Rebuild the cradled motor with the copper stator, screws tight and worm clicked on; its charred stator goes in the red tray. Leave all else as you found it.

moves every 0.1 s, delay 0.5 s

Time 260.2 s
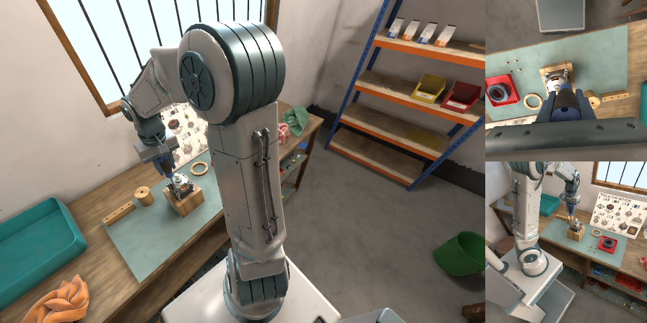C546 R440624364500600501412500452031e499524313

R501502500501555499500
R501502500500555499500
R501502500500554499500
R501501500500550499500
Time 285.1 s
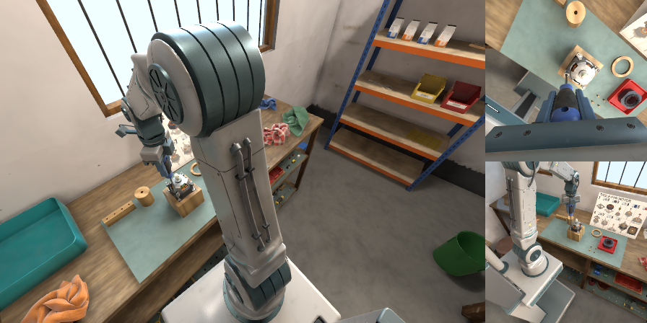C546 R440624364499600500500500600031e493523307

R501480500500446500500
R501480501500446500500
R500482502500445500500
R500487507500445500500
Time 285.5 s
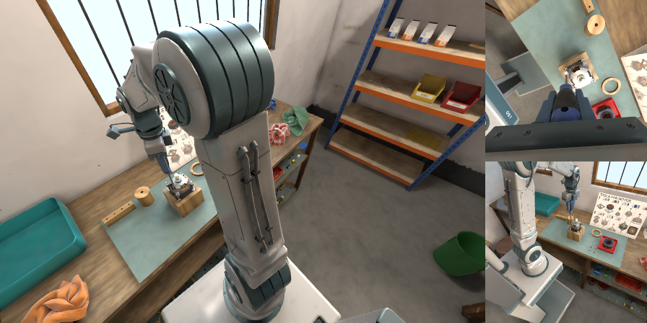C546 R440615364500600500436499577031e496523305

R500492511500445500500
R500496516500446500500
R499498520500446500500
R499500521500445500500
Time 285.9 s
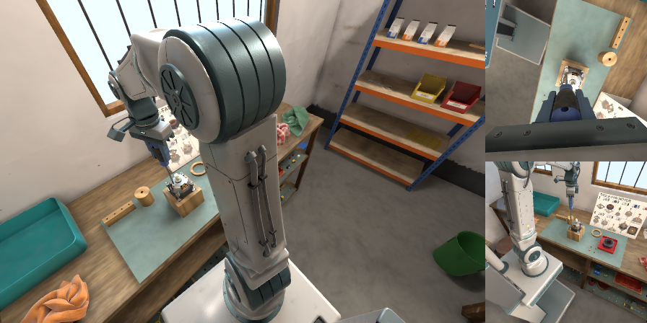C546 R440607364500600501400500506031e498522303

R499500521500445500500e500504519
R500500521501445500500
R500500521501446500500
R499500520500446500500
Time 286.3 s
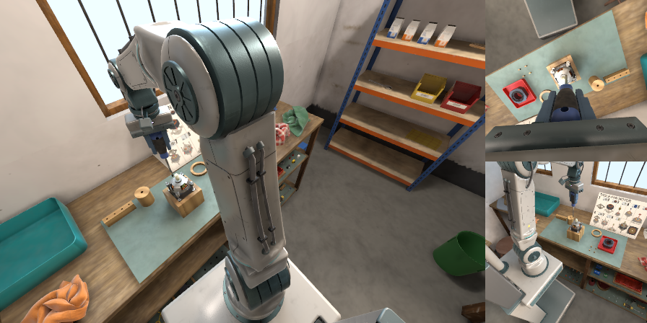C546 R440605371500600501421500439031e497523308

R499500520500445500500
R499503517500445500500
R499507513500445500500
R499512508500445501500
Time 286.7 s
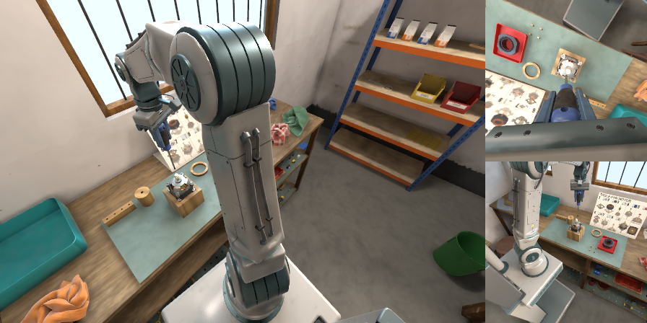C546 R440605380500600501492501400031e496525315

R500516504500446501500
R500519500501446500500
R499520499501446500500
R499519499500447500500
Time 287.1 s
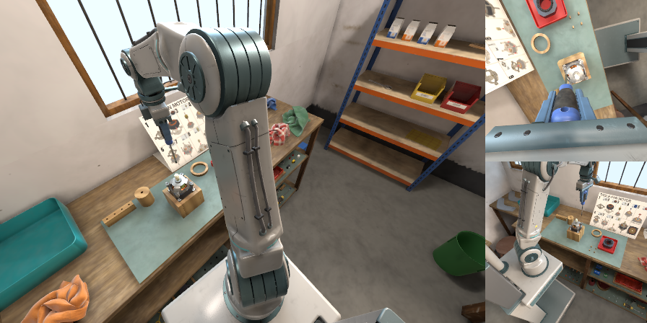C546 R440607387500600501575501434031e497528323

R501517500500451500500
R501513500500464501500
R500508499500477501500
R499503500500489500500
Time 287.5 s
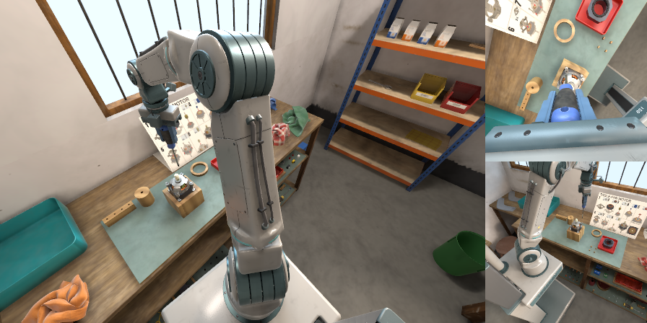C546 R439615388499600502600501500031e499530328

hold
hold
R501500500500500500500
hold
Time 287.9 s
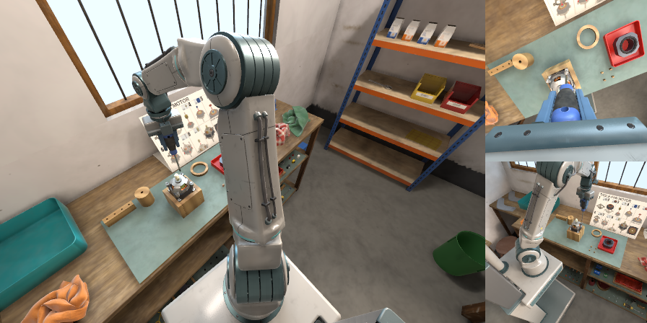C546 R439621388499600501584500555031e501532332

hold
R500502500
R500505500
R500507500
R501506500500503500500
R500504500500523500500
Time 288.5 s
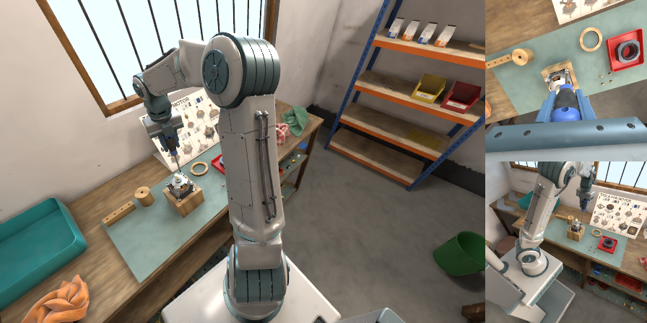C546 R439621388499600501583500555031e501532333

R500502501500544500500
R500502501500553500500
R500502501500555500500
R500502501500555500500
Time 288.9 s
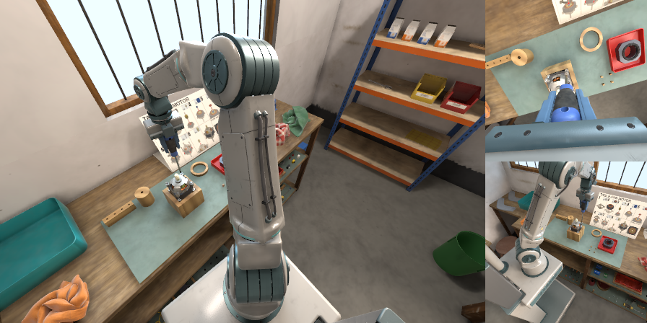C546 R439623388499600501584500555031e501532334

R500502501500556500500
R500502500501556500500
R500502500501552500500
R500502501501532500500
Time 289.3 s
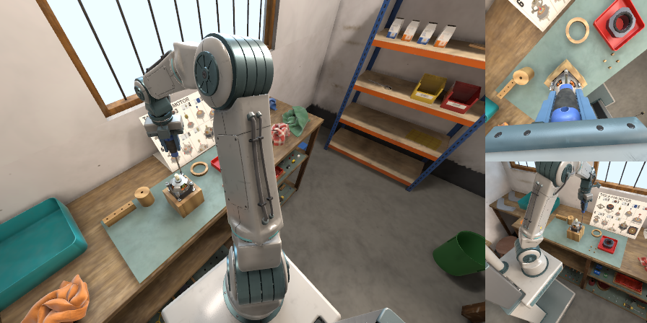C546 R440623388499600501600501495031e497531331

R500502501500512500500
hold
hold
R500502500501521500500
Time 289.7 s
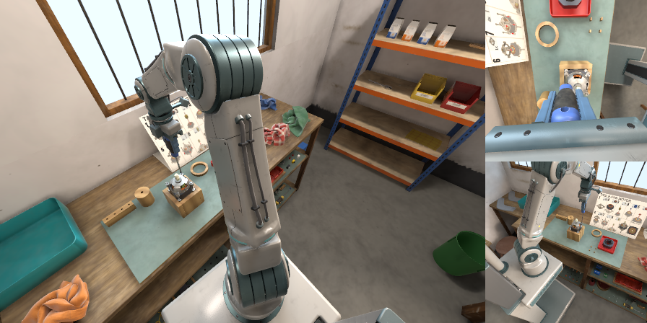C546 R440623388500600501557501418031e493530328

R500502499501542500500
R500502499500550500500
R500502500500551500500
R500502500500552500500e496500498
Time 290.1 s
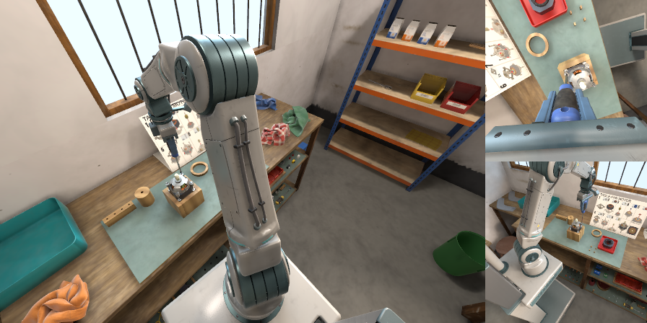C546 R440623388500600501548501412031e493530327

R500502500500551500500
R500502500500551500500
R499502500500551500500
R499502500500551500500
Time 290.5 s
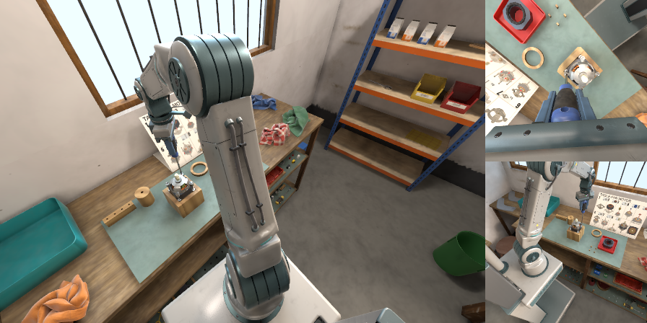C546 R440623388500600501492501400031e490530325

R500502500500552500500
R500502500500552500500
R500502500500551500500
R499502500500551499500
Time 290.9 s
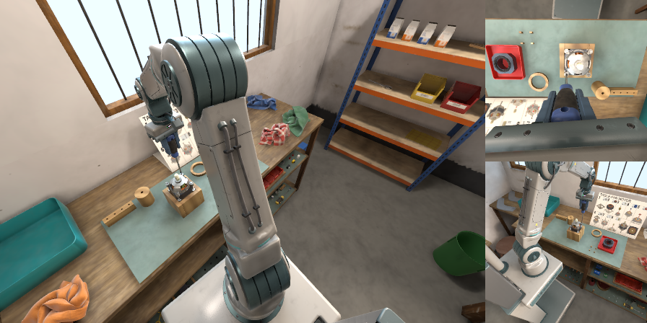C546 R440623388500600500425500434031e488530324

R499502500500551499500
R500502500500551500500
R500502500500551500500
R500502500500551500500
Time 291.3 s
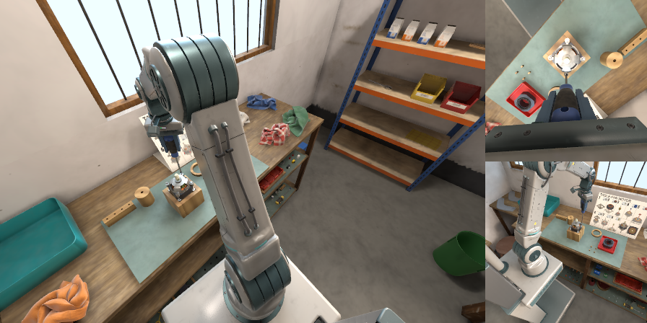C546 R440623388499600500400499505031e485530321

R499502500500551499500
R500502500500551499500
R500501500500548500500
R500498500500531500500
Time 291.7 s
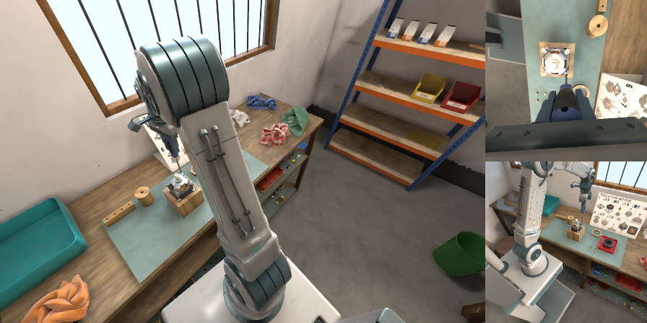C546 R439623388499600500431499572031e483530319

R500494500500508500500
R501494500499480500500
R501497500499458500500
R501500501500449500500
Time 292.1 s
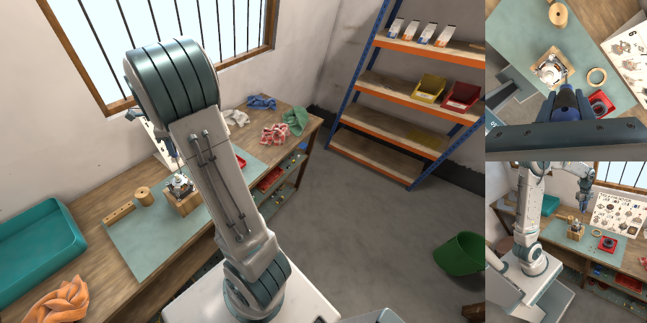C546 R439623388499600501499499600031e480530317

R501500500500447500500
R501499499500447500500
R501499500500447500500
R500500500500447500500
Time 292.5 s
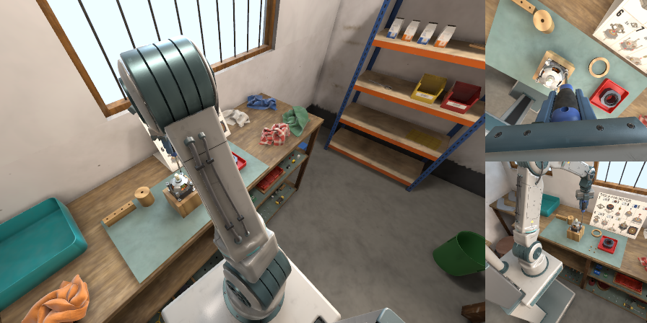C546 R440622388499600500495500600031e481530318

R500500500500447500500
R501500500500448500500
R501500500500448500500
R501500500499447500500
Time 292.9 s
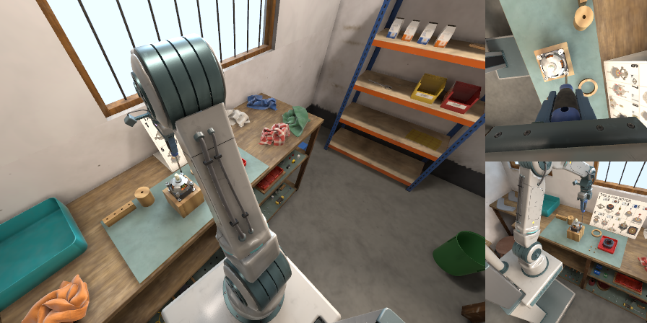C546 R440622388500600500425499566031e484529319

R500499501499447500500
R500499501500447500500
R500500500500447500500
R500500500500447500500
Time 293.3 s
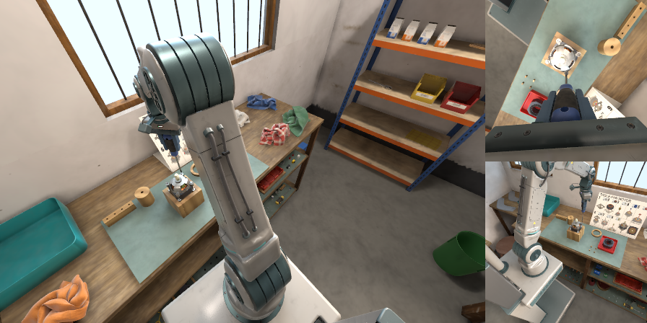C546 R440622388500600501400500493031e486529321

R500500501500447500500
R500500501500447501500
R500500500500448501500
R500499500500448500500e510502507
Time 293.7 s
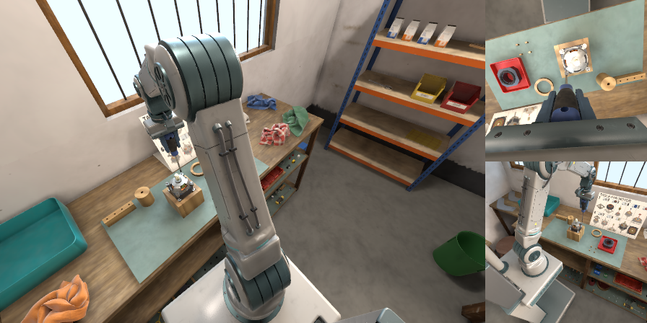C546 R440622388500600501436501423031e489529323

R500499500500447500500
R500500501500447500500
R500500501500447500500
R499500500500447501500
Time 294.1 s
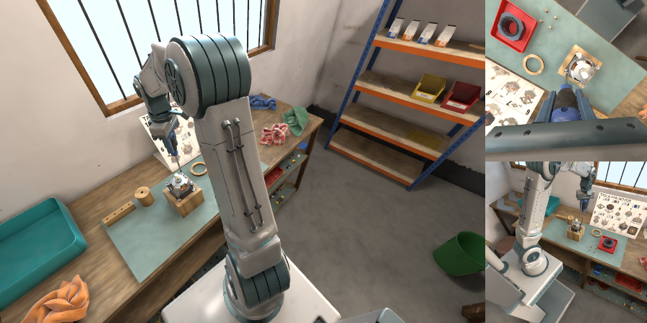C546 R440622388500600501511501401031e492530325

R499500500500451501500
R500504500500469500500
R500507500
hold
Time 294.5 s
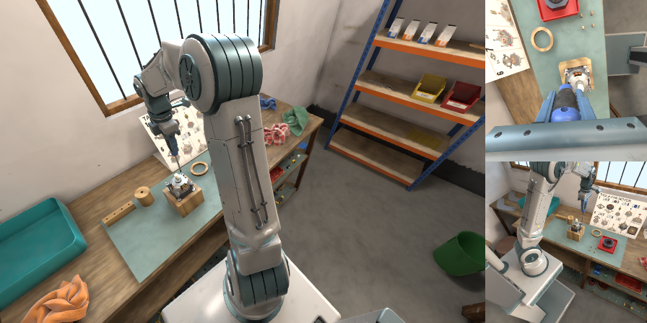C546 R440622388500600501584500446031e496531329

R500502500501500500500
hold
hold
R500502500500523500500
